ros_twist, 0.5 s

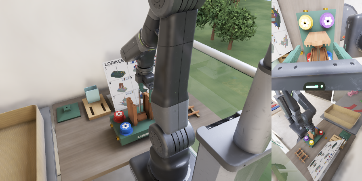R 353 -54 218, 1 0 -100, -100 0 -1, 94. Base. Camera -294 258 738, 76 -31 -57, -41 -91 -6

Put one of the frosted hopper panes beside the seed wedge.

twist: {linear: {x: 0.068, y: 0.192, z: 0.044}, angular: {x: 0.00, y: 0.01, z: 0.00}}
gripper: {position: 0.024}
cmd_vel: {linear: {x: 0.000, y: 0.000}, angular: {z: 0.000}}
